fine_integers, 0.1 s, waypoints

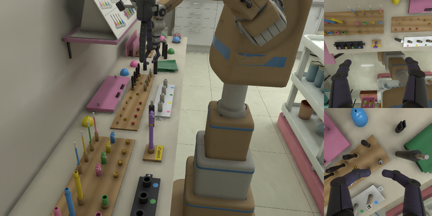R 422 -428 99, 16 -10 -98, -63 -78 -2, 23, tips 0 -24 130, 0 16 131. L 341 224 409, 0 0 -100, 0 -100 0, 126, tips 0 75 146, 0 -74 147. Base. Camera 214 1003 677, 8 -85 -52, -99 -11 3
42217,-42772,9932,29117,-10279,2834,2302,0,-2357,13047,0,1604,13064,34143,22403,40894,-31414,-10,23,12610,0,7457,14601,0,-7404,14655,0,0,0

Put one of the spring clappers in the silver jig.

42550,-44398,7844,29611,-8016,3111,1747,0,-1877,13040,0,1588,13053,34140,22422,40897,-31419,-9,6,12610,0,7457,14601,0,-7404,14655,50,56,4
